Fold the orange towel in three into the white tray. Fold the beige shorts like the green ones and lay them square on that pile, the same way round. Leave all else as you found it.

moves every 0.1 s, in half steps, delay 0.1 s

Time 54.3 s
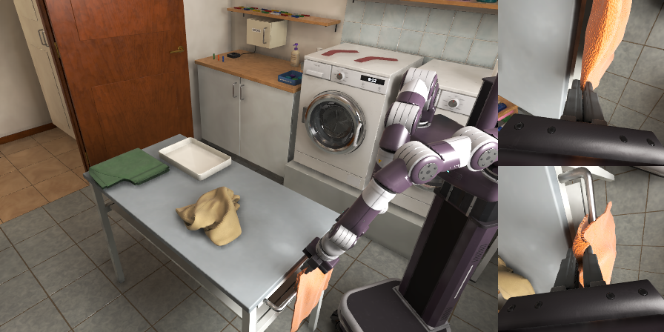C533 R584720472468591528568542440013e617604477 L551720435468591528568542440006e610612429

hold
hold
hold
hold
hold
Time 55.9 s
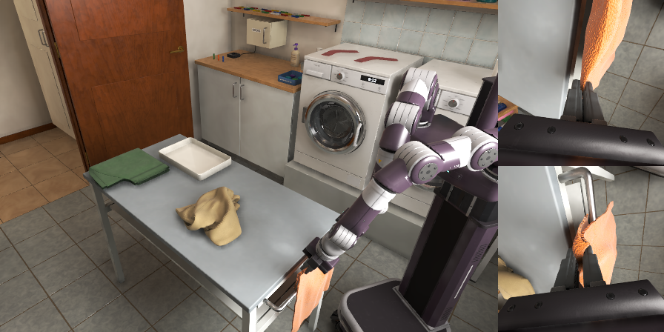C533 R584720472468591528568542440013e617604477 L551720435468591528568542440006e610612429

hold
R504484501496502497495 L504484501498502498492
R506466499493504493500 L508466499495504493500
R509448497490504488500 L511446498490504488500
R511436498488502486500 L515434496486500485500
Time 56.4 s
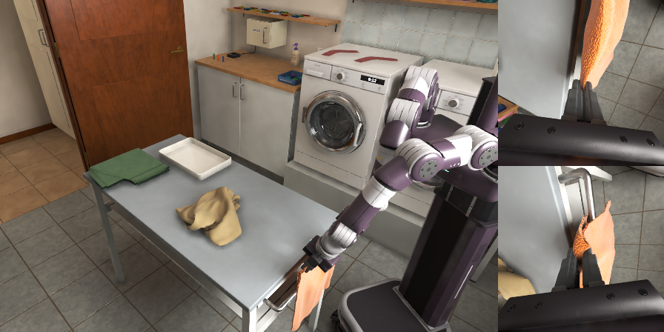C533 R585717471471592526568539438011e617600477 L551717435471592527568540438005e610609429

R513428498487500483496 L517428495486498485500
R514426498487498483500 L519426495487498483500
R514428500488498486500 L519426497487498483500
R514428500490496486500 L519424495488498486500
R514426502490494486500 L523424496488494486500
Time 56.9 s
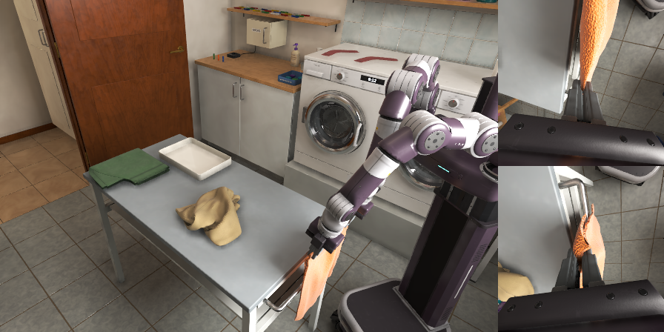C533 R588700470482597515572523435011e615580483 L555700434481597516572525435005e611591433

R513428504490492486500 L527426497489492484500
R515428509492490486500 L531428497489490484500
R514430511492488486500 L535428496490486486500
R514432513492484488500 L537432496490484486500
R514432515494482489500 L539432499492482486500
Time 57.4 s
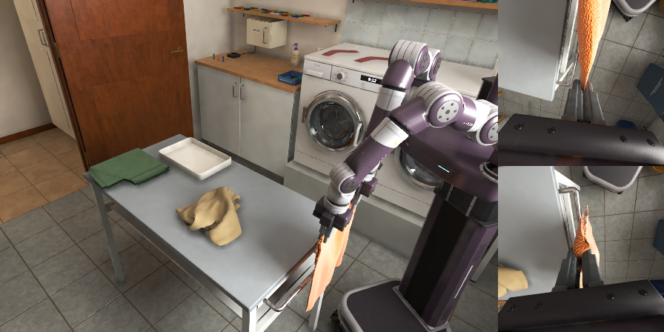C533 R591680472494600504580508440011e617559493 L562680432492600505580510441005e616571437

R511432518496480489500 L540432501494480489500
R510436522495478491500 L542434501495478491500
R508438524497476493500 L544438504497476493500
R506440525501476496500 L545438508497474495500
R502446525502474498500 L545444510498472498500
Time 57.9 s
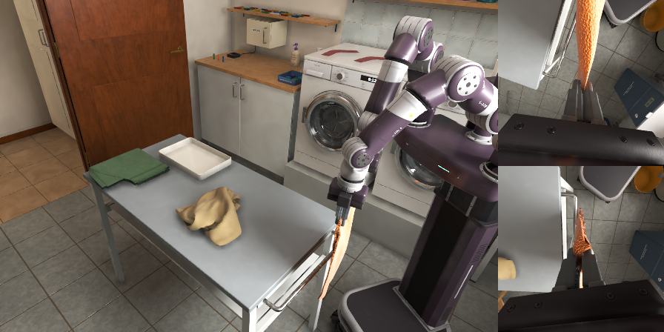C533 R594664476500600499589500455011e621548502 L571665432498600501589502455005e623560439

R500448524500472500500 L545448510500472498500
R498452524500472500500 L545452510500472498500
R498456522502474500500 L545456510500472498500
R496460522502474500500 L543458511500472498500
R497464520500474500500 L543462511500472498500
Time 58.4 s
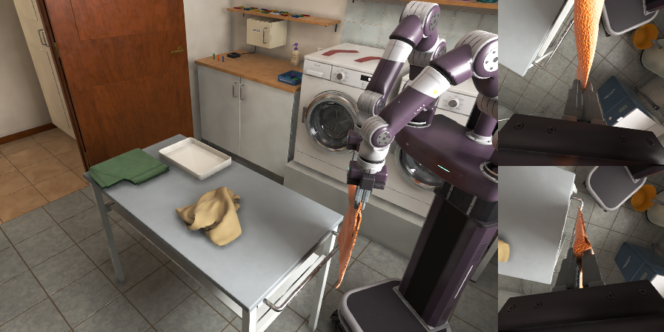C533 R593652482500600500598500478011e626540511 L583652434499600500597501477005e634547441

R495468517500474500500 L542466513500470498500
R495472517502474500500 L542470515500472498500
R493474515500472500500 L542474517500472500500
R493476515500472500500 L540476517500472500500
R494480513500474500500 L539480519500472498500
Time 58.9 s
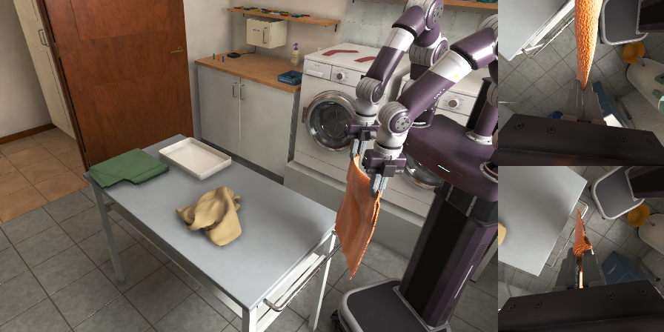C533 R592644486500600500600500502011e629536516 L593644437499600500600501502005e644539443

R494482513500474500500 L539482519500472498500
R494486511500474500500 L539486519500472500500
R494488509502476502500 L535488518500474500500
R495492507502480502500 L529492517500480498500
R497496506500486500500 L522494514500486498500
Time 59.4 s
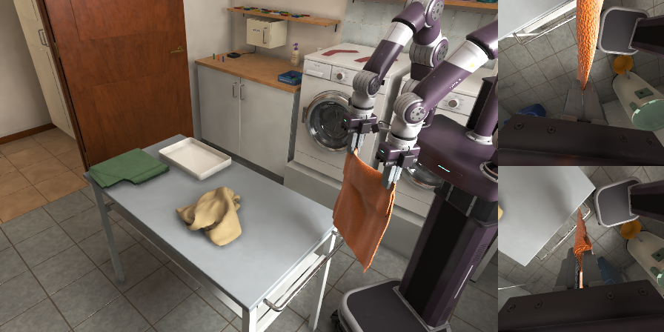C533 R590639490500600500596500527011e631535519 L603639442499600500596501528005e654533446

R500498502500492500500 L513498508500492500500
R500498500
L502498500500498500500
hold
hold
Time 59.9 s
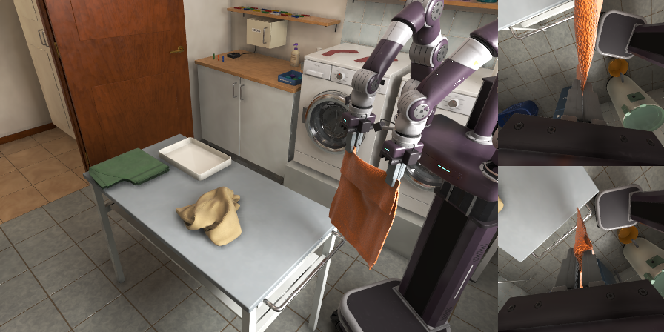C533 R589639490500600500595500532011e630535519 L605639444500600500595500532005e655533447

hold
hold
hold
hold
hold
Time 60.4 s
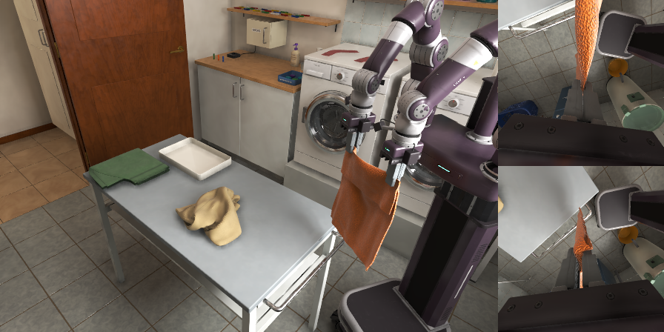C533 R589639490500600500595500532011e631535519 L605639444500600500595500532005e655533447

hold
hold
hold
hold
hold
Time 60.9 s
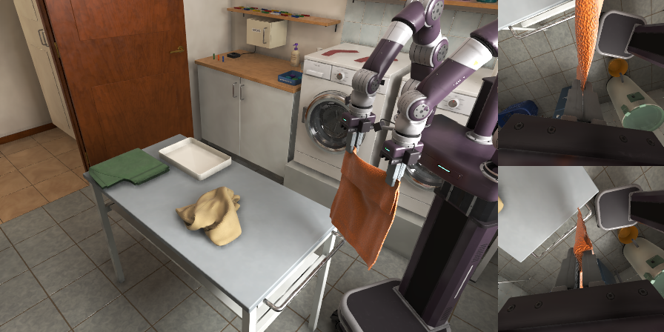C533 R589639490500600500595500532011e631535519 L605639444500600500595500532005e655533447

hold
hold
hold
hold
R502484500 L502484500
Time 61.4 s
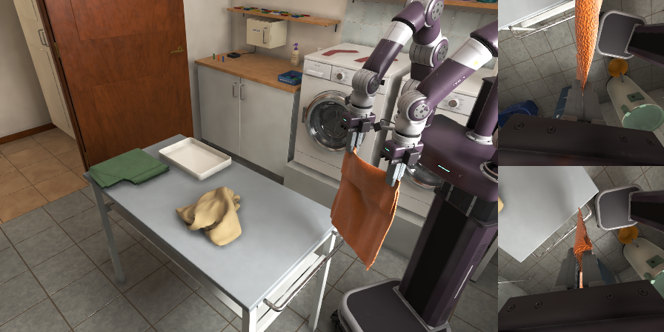C533 R589639490500600500595500532011e631535519 L605639444500600500595500532005e655533447

R502470500 L502470500
R504460501 L504462501
R504464503 L504464501
R502478502 L502478500
hold
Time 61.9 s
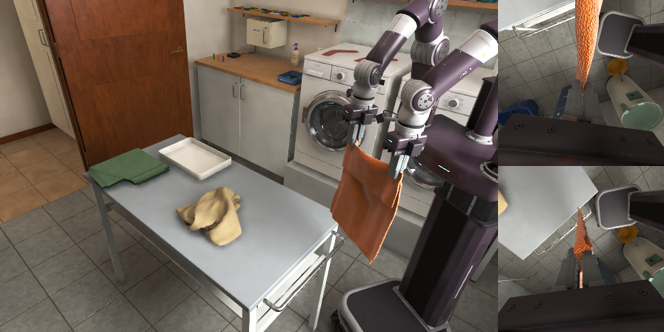C533 R589632490500600500595500532011e634533521 L605632444499600500595501532005e659531447

R500498500 L500498500
hold
R504498501
hold
hold
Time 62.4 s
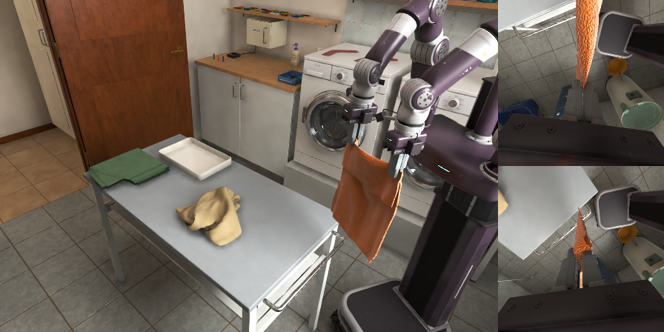C533 R589632490500600500595500532011e634533521 L605632444500600500595500532005e660531447

B500500501
B498496508
B495489521
L503498505 B491481536
B489474550
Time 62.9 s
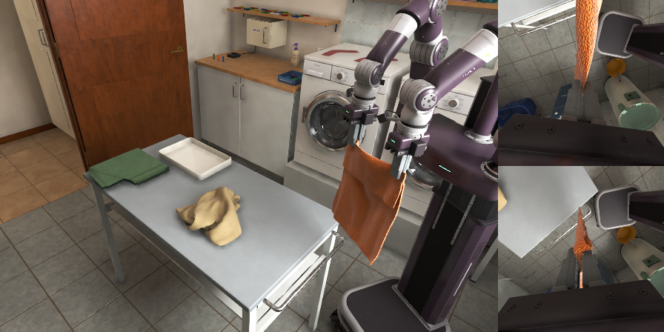C533 R590632488500600501593500536011e634533522 L607632442500600500593500536005e661531448

B486468561
B485463570
B484461574
B484460576
B484462572
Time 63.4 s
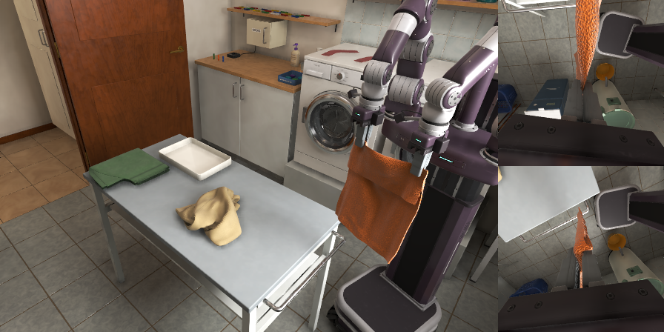C533 R595632486500600500582500557011e630533528 L623632446499600500582500557005e673531462

B485465567
B487469558
B490476547
B493484532
B496492517
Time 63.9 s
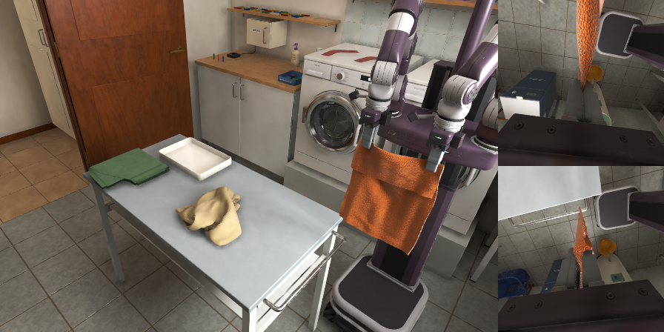C533 R599632485500600500569500573011e625533533 L635631452500600500568501573005e682531478

B499496505
B500495499
B500490499
B501484500
B501478500
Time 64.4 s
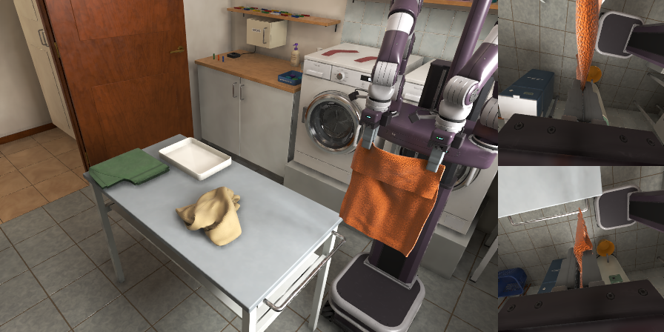C533 R598632485500600501567500574011e623533535 L635632452499600500567500574005e681531482

B500473499
B500469500
B501465500
B501459500
B501455500
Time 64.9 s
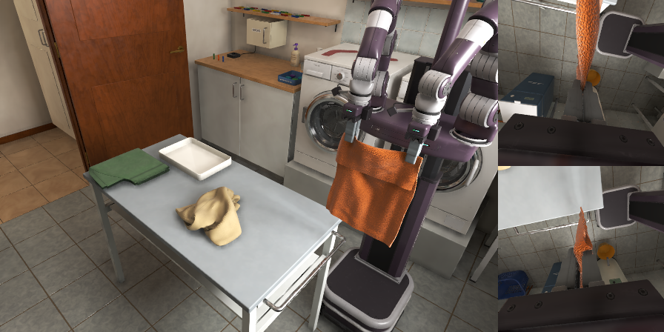C533 R586632496500600500567500574011e612533544 L623632463499600500567500574005e670531491

B501451500
B501447500
B501442500
B502440500
B502436500
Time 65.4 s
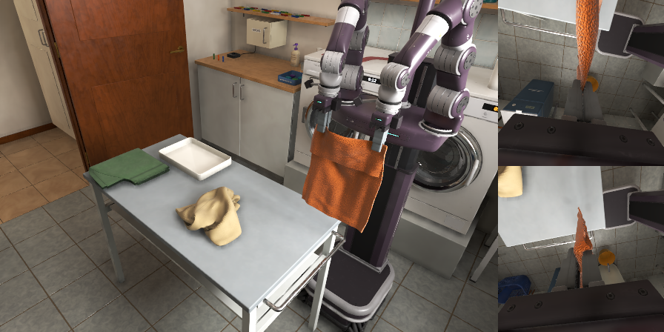C533 R565632514500600500567500574011e592533561 L602632481500600500567500574005e650531508

B501434500
B501430500
B502429500
B502426501
B501426500
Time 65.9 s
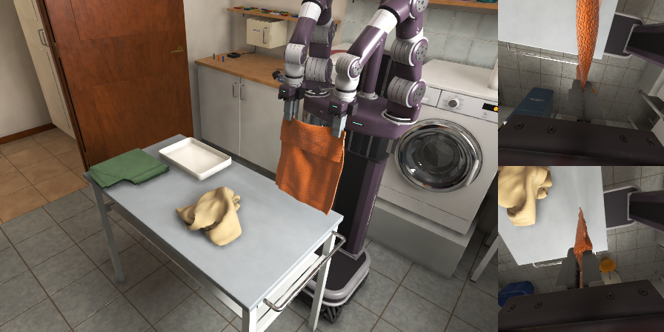C533 R538632538500600500567500574011e565533584 L575632505500600500567500574005e623531531

B501424500
B502424500
B502423500
B502423500
B502423500
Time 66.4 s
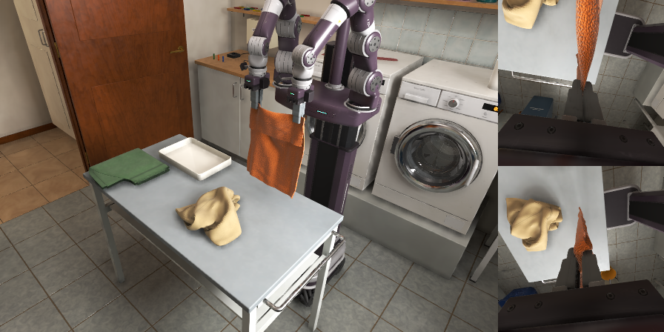C533 R505632566500600500567500574011e529533616 L541632533500600500567500574005e587531563

B502424500
B501423500
B501424501
B502427501
B502430500
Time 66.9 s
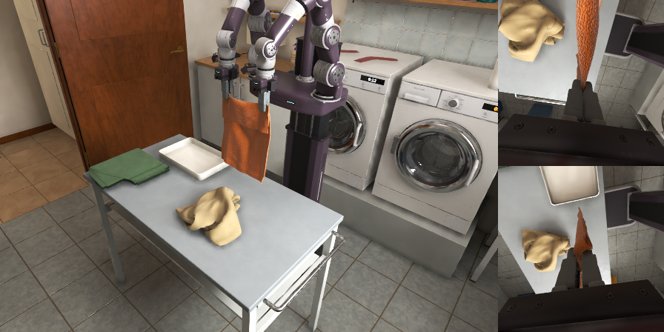C533 R478632590500600500567500574011e505533637 L514632557500600500567500574005e563531584

B501430500
B501433500
B502436500
B502440500
B501444500
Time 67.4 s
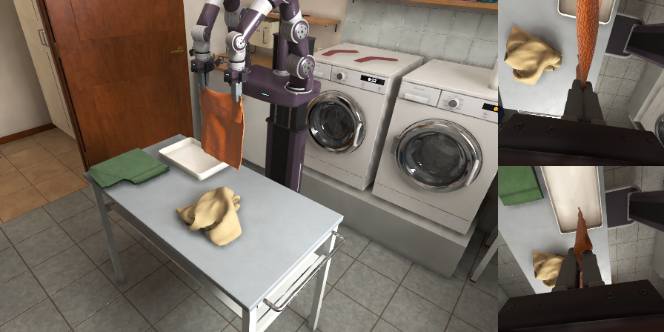C533 R449632615500600500567500574011e473533663 L485632582500600500567500574005e532531610

B501447500
B501452500
B501455500
B501460500
B501465500
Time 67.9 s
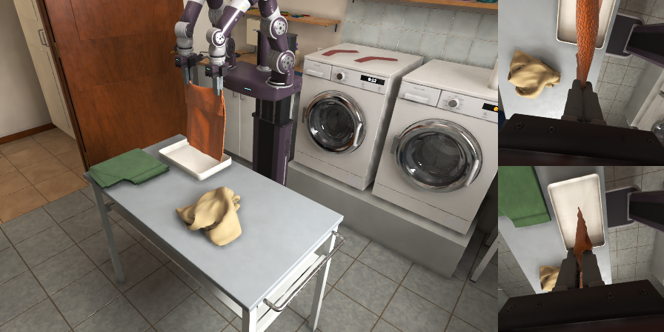C533 R431632629500600500567500574011e457533677 L468632597500600500567500574005e516531624

B500468500
B500474500
B500479500
B500485500
B500490500
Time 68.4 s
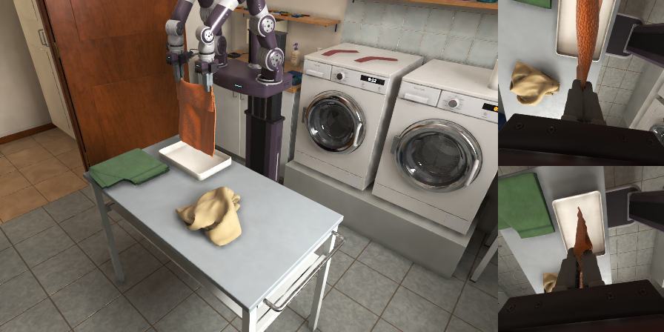C533 R421632639500600500567500574011e446533687 L457632606500600500567500574005e504531634

B501495500
hold
hold
hold
hold
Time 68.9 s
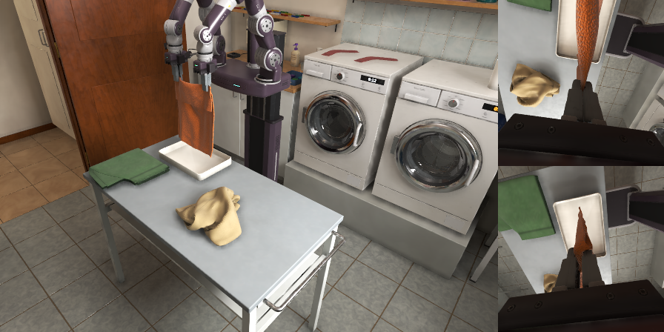C533 R419632639500600500567500574011e444533689 L456632606500600500567500574005e502531636

hold
hold
hold
hold
hold
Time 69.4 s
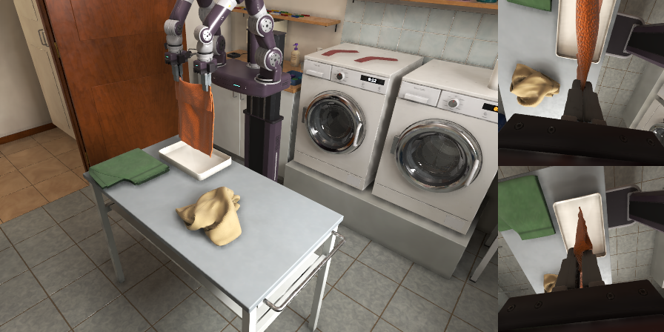C533 R419632640500600500567500574011e444533689 L456632607500600500567500574005e502531636

hold
hold
hold
hold
hold
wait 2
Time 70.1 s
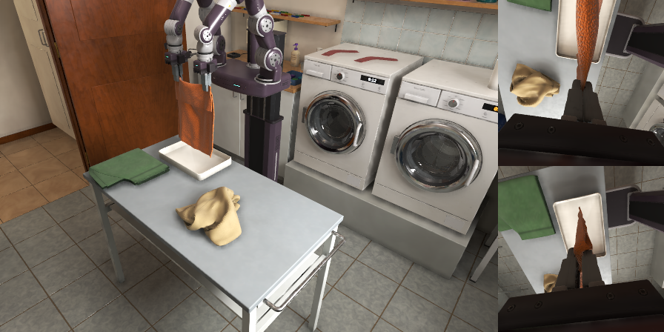C533 R419632639500600500567500574011e444533689 L456632607500600500567500574005e502531636

hold
hold
hold
hold
hold
hold
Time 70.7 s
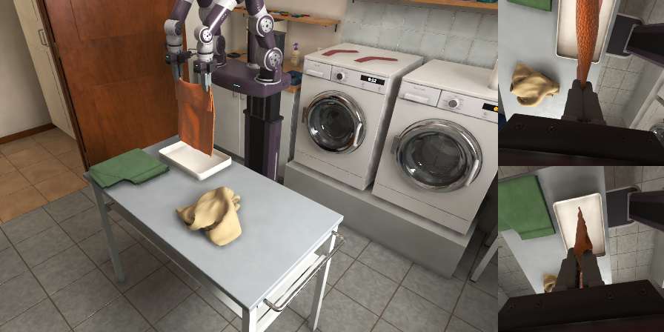C533 R419632639500600500567500574011e444533689 L456632607500600500567500574005e502531636

hold
hold
R496498497 L496498497
R489498492 L489500494
R480500486500498500500 L482502489500498500500
R476504484 L478504484
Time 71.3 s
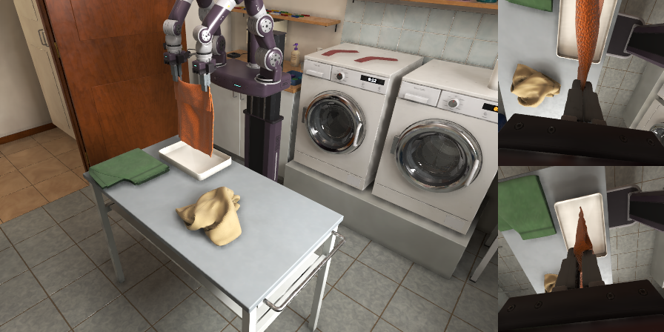C533 R418632638500600500567500574011e443533688 L454632606500600500567500574005e501531635

R474506483 L477506482500498500500
R475508481 L477508482
R475508481 L476508484
R477510482 L477510482
R479514482498498502500 L479512482
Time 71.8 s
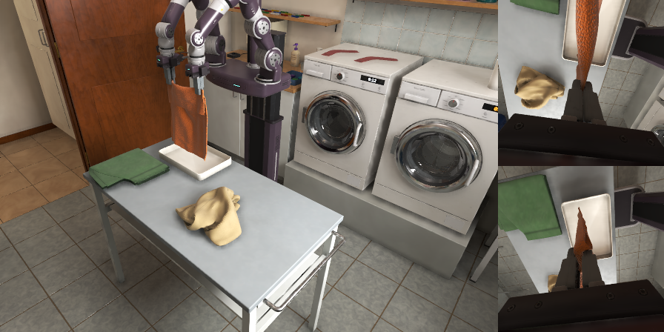C533 R411634633500600501566499575011e439536683 L448634601500600500566500575005e495535631

R481516480 L481516480
R483518481 L483518481
R483518481 L485520481
R485522483 L487522483
R488524486 L489524484
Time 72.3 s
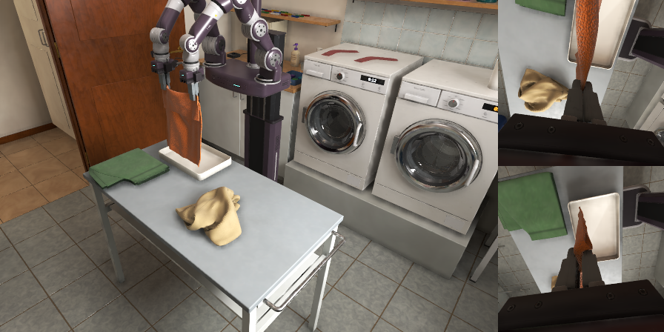C533 R405639628500600500566500575011e434540677 L442639595500600500566500575005e489539627

R490528488 L490526488
R493528491 L493528493
R496530497 L496530497
R502532502 L502532500
R507530507 L507530507
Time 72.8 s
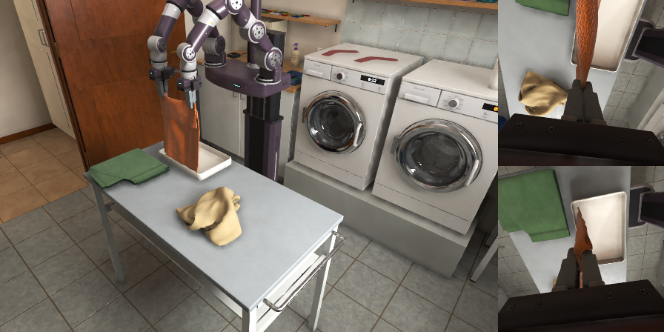C533 R403647625500600500566500575011e431545672 L440647593500600500566500575005e484544623

R512528512 L510528512
R517522519 L515522519
R518518523 L520518524500498500500
R520516524 L520516524
R520518524 L519518522
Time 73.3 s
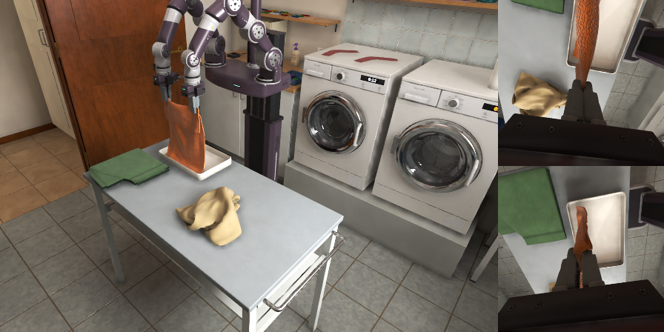C533 R406654629499600500566501575011e431546671 L443654597500600500566500575005e483545622

R519520522 L519520522
R517522519 L519522522
R517522519 L519522522
R517522519 L519522522
R519522522 L517522519
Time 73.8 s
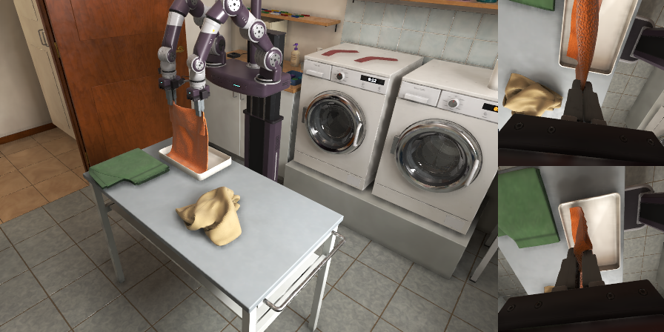C533 R411660634499600500566501575011e431547670 L448660602500600500566500575005e482545623

R519522522 L517522519
R517522521 L517522519
R517524521 L517522521
R517522521 L517522521
R517522521 L519522522
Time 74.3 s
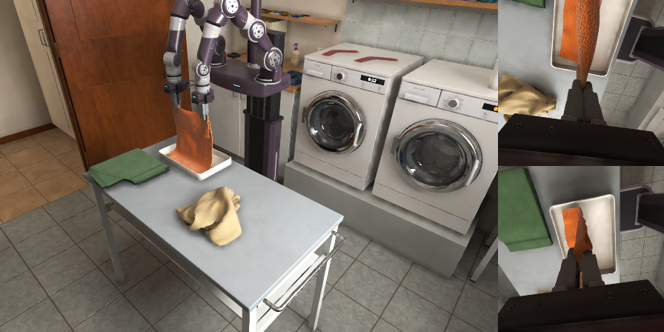C533 R415667639500600500566500575011e432549669 L452667606500600500566500575005e480547623

R517522519 L519522520
R519522520 L519524520
R519522520 L517524519
R517522521 L517522519
R517524521 L517522521
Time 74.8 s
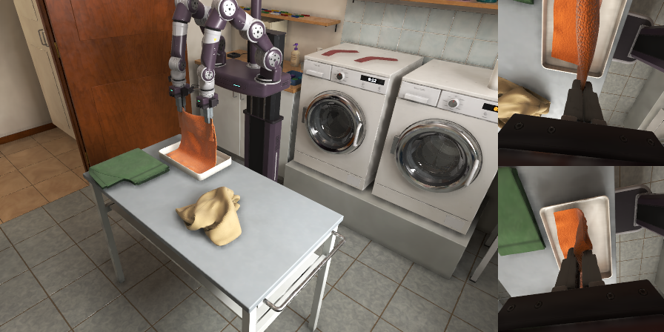C533 R419673644499600500566500575011e432551668 L456673611500600500566500575005e478550623

R517524521 L517522521
R517522519 L517522519
R517522519 L517522519
R514516515 L514518515
R510512512 L510512512
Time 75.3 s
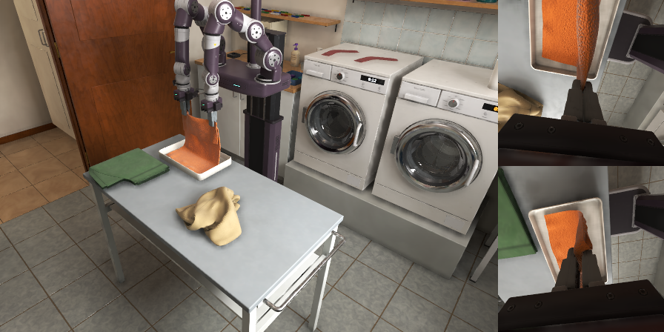C533 R424680649500600500566500575011e432555665 L461680616500600500566500575005e474554623

hold
hold
hold
hold
hold
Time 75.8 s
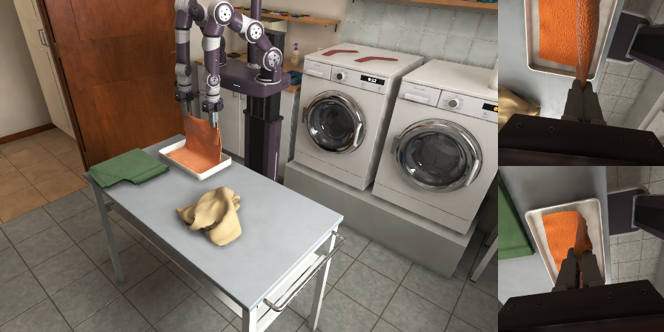C533 R424681649500600500566500575011e432556664 L461681617500600500566500575005e473555623

hold
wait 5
Re500500498 Le506504503
hold
hold
hold
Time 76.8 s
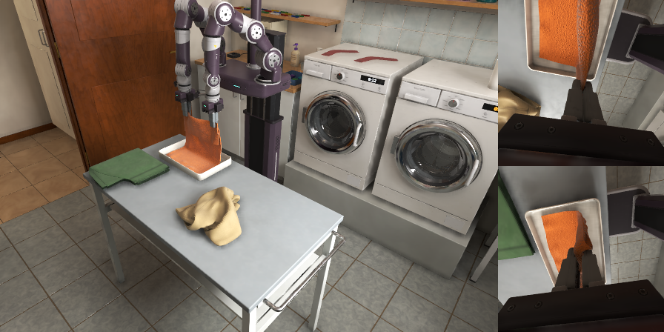C533 R424681649500600500566500575011e432556664 L461681617500600500566500575005e474555624

L502500500
hold
hold
hold
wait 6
R505502505 L505502505
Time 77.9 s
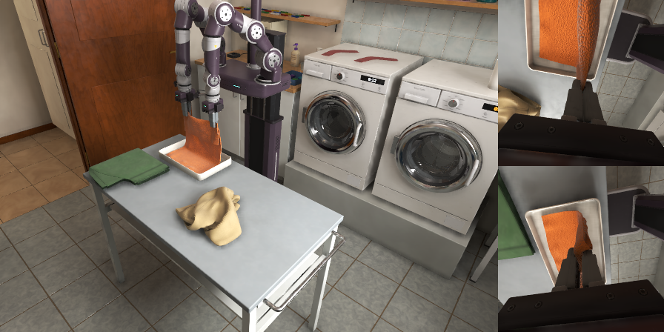C533 R424681649500600500566500575011e432556664 L461681617500600500566500575005e474555624

R508506510 L508506510
R512510514 L512510514
R515512519 L515514519
R517516519 L517516519
R515518519 L515518519
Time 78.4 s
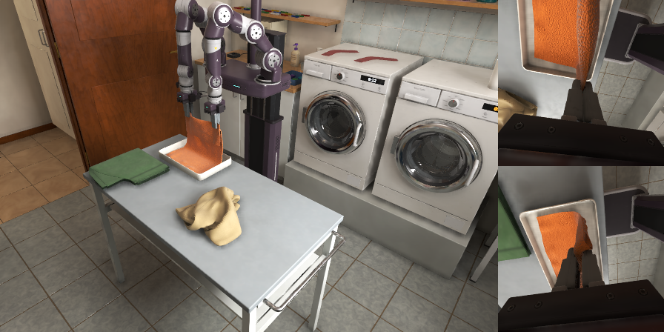C533 R427683652500600500566500575011e432557663 L463684619500600500566500575005e473557624

R513520517 L515520517
R514520515500500500500 L514520515
R514522515 L512520512
R512522514 L512522512
R510524514 L510524512
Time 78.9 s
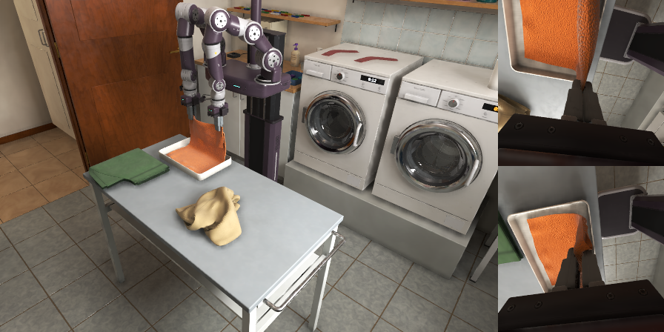C533 R430689656500600500566500575011e432562661 L467689623500600500566500575005e469561624

R508524512 L508524512
R505524505 L505526507
R502526502 L502526500
R495524495 L495524493
R490520488 L490520488
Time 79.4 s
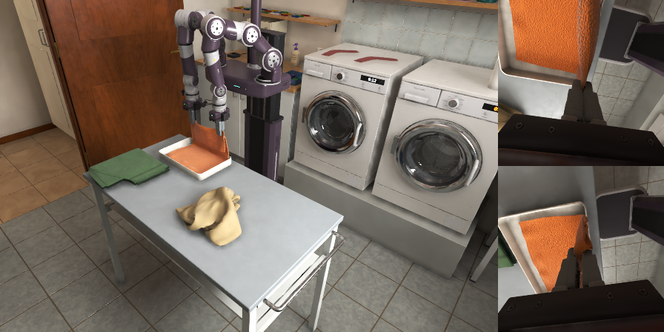C533 R430697657500600500566500575011e431570657 L467697624500600500566500575005e465570623

R489516484 L488518486
R487516483 L489516484
R487516483 L487514483
R486516485500500500500 L487514483500500500500
R488516486502500498500 L486516485
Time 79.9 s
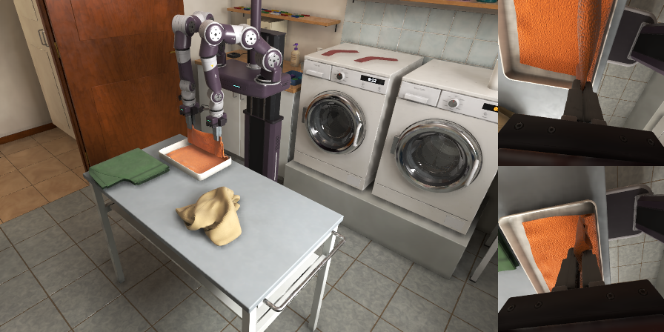C533 R427701653500600500566500575011e429574656 L464701620500600500566500575005e464573620

R487514483 L486516485502500498500
R487514483502500498500 L487514483
R487514483503500496500 L487514483505498497500
R487514483503500496500 L487514483505498497500
R487514483503500496500 L487514483505500497500
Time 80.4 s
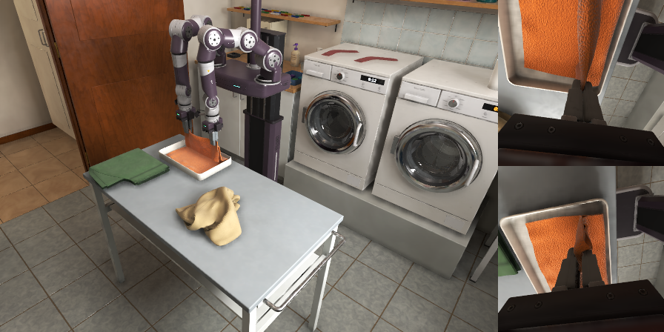C533 R423705648502600503566497575011e425578653 L460706616503600502566496575005e463578617

R487514483503500494500 L487514483505500497500
R487514483503502494500e513530551 L486514485507500497500e576536531
R487516483503502494500 L484516485507498497500
R494512489 L492512497511498498500
R494506487501500496500 L492506501512500500500
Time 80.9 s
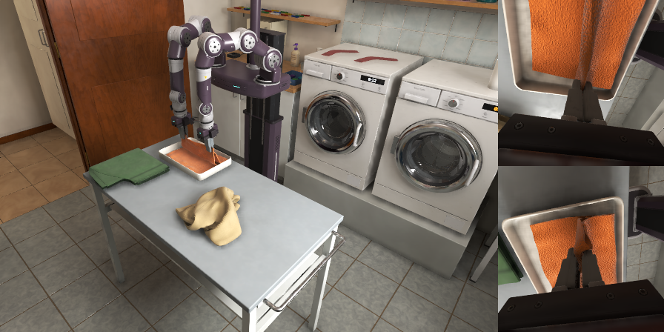C533 R419710643505600506566492575011e424585654 L456710609506600503565494575005e463584615

R488518486505500497500 L491518494509500497500
R483518481505500497500 L487520483505500497500
R485518483505500497500 L487518483505500497500
R492512490503500496500 L492514488
R497506495 L497508495502500498500
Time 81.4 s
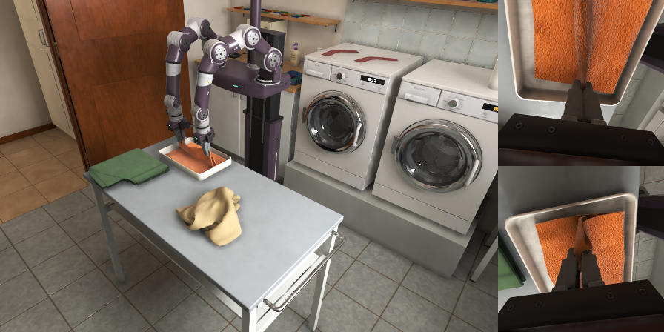C533 R415714639509599510566486574011e422591654 L453714607509599510565487574005e469591615

L500502500
R500500500
hold
hold
hold
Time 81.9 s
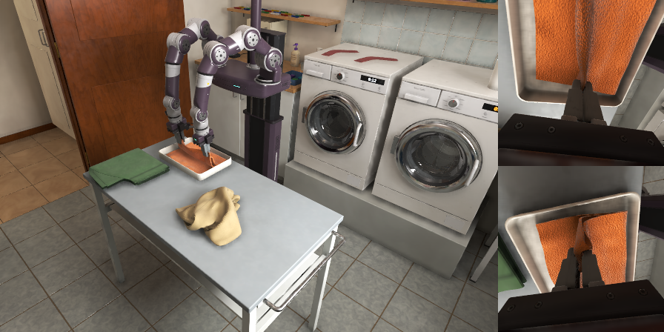C533 R415715639509599510566486574011e421593653 L452715606509599510566486574005e468593614

hold
hold
R500500500 L500502498500500498500
R497504495502500498500 L497504495502500498500
R493508493 L493508493503498496500
R490510490502500498500 L492510488503498496500
